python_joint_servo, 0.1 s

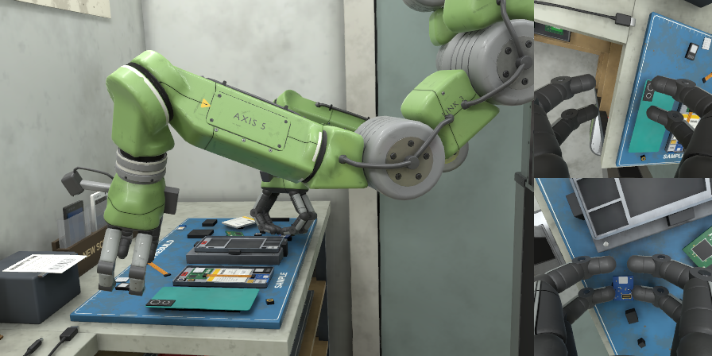R joints -4 -24 29 106 64 -134 76, 379 -117 24, 7 23 -97, 96 -29 0, 10, tips 18 -14 129, 18 12 128, -18 17 131, -18 -17 130. L joints 20 -14 54 75 63 -128 133, 515 282 99, 29 -20 -94, 18 -95 26, 54, tips 18 35 135, 18 -35 135, -18 -35 135, -18 35 135. Torso joints 783. Base. Camera 195 910 349, 19 -96 -19, -98 -19 -5
right.servo_j([-0.076, -0.410, 0.499, 1.857, 1.110, -2.343, 1.323])
right.gripper.move(0.010)
right.move_thumb(0.018, -0.014, 0.129)
right.move_index(0.018, 0.012, 0.128)
right.move_middle(-0.018, 0.017, 0.131)
right.move_ring(-0.018, -0.017, 0.130)
left.servo_j([0.355, -0.252, 0.947, 1.309, 1.094, -2.234, 2.330])
left.gripper.move(0.054)
left.move_thumb(0.018, 0.035, 0.135)
left.move_index(0.018, -0.035, 0.135)
left.move_middle(-0.018, -0.035, 0.135)
left.move_ring(-0.018, 0.035, 0.135)
torso.move(0.783)
base.move(0.000, 0.000, 0.000)

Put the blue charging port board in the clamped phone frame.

right.servo_j([-0.087, -0.417, 0.536, 1.853, 1.143, -2.398, 1.346])
right.move_index(0.018, 0.011, 0.128)
right.move_middle(-0.018, 0.012, 0.128)
right.move_ring(-0.018, -0.012, 0.128)
left.gripper.move(0.032)
left.move_thumb(0.018, 0.023, 0.130)
left.move_index(0.018, -0.023, 0.130)
left.move_middle(-0.018, -0.023, 0.130)
left.move_ring(-0.018, 0.023, 0.130)
